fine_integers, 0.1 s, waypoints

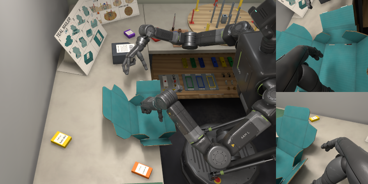R 591 -172 894, -18 64 -75, 96 27 0, 96, tips 15 -9 124, 24 102 126, 6 103 125, -10 40 66, -21 39 60. L 522 97 861, -10 5 -99, -63 77 11, 88, tips 15 5 125, 23 -98 125, 6 -98 126, -9 -40 66, -21 -39 60. Base. Camera 664 887 1922, -5 -66 -75, -100 5 2
59109,-17197,89393,-15121,-19952,-5750,9576,1490,-853,12396,2354,10181,12563,613,10265,12535,-955,3999,6626,-2133,3926,5967,52218,9682,86057,10356,-28781,-1292,8805,1466,476,12460,2332,-9815,12519,649,-9844,12551,-948,-3973,6621,-2126,-3879,5965,0,0,0

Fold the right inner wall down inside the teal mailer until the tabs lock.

60579,-17835,87144,-14973,-18048,-6220,9595,1493,-790,12451,2349,10199,12560,608,10199,12528,-944,4005,6573,-2150,3936,5928,51143,9560,87493,12711,-27571,-1579,8763,1472,500,12455,2332,-9805,12607,640,-9906,12560,-952,-3971,6620,-2112,-3860,5956,59,0,0
